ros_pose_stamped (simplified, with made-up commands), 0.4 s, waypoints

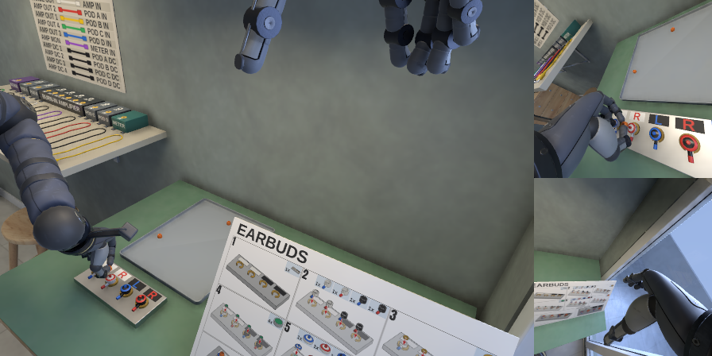R 480 -100 582, 0 0 -100, 100 0 0, 96, tips 15 -12 123, 21 106 124, 4 106 125, -13 107 122, -28 104 102. L 260 334 54, 0 0 -100, -26 -97 0, 0, tips 17 -35 106, 19 -56 108, 7 -44 69, -10 -41 62, -22 -40 56. Base. Camera 350 -301 618, 34 80 -49, 93 -37 6
right_pose: {position: {x: 0.4802, y: -0.1001, z: 0.5819}, orientation: {x: -0.707, y: -0.707, z: 0.000, w: 0.000}}
right_gripper: {position: 0.0960}
right_thumb: {thumb_x: 0.0150, thumb_y: -0.0120, thumb_z: 0.1231}
right_index: {index_x: 0.0211, index_y: 0.1056, index_z: 0.1242}
right_middle: {middle_x: 0.0040, middle_y: 0.1063, middle_z: 0.1253}
right_ring: {ring_x: -0.0125, ring_y: 0.1067, ring_z: 0.1216}
right_little: {little_x: -0.0282, little_y: 0.1044, little_z: 0.1022}
left_pose: {position: {x: 0.2599, y: 0.3337, z: 0.0540}, orientation: {x: 0.991, y: -0.132, z: 0.001, w: 0.001}}
left_gripper: {position: 0.0002}
left_thumb: {thumb_x: 0.0172, thumb_y: -0.0349, thumb_z: 0.1061}
left_index: {index_x: 0.0185, index_y: -0.0564, index_z: 0.1077}
left_middle: {middle_x: 0.0066, middle_y: -0.0437, middle_z: 0.0692}
left_ring: {ring_x: -0.0096, ring_y: -0.0409, ring_z: 0.0615}
left_little: {little_x: -0.0216, little_y: -0.0403, little_z: 0.0557}
base: {forward: 0.0000, left: 0.0000, turn_left: 0.000}

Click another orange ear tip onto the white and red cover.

right_pose: {position: {x: 0.4799, y: -0.1002, z: 0.5820}, orientation: {x: -0.707, y: -0.707, z: 0.000, w: 0.000}}
left_pose: {position: {x: 0.2600, y: 0.3336, z: 0.0513}, orientation: {x: 0.991, y: -0.132, z: 0.001, w: 0.001}}
left_gripper: {position: 0.0000}
left_thumb: {thumb_x: 0.0173, thumb_y: -0.0363, thumb_z: 0.1054}
left_index: {index_x: 0.0185, index_y: -0.0552, index_z: 0.1073}
left_middle: {middle_x: 0.0066, middle_y: -0.0437, middle_z: 0.0691}
left_ring: {ring_x: -0.0097, ring_y: -0.0414, ring_z: 0.0622}
left_little: {little_x: -0.0213, little_y: -0.0402, little_z: 0.0562}
base: {forward: 0.0000, left: 0.0001, turn_left: 0.000}
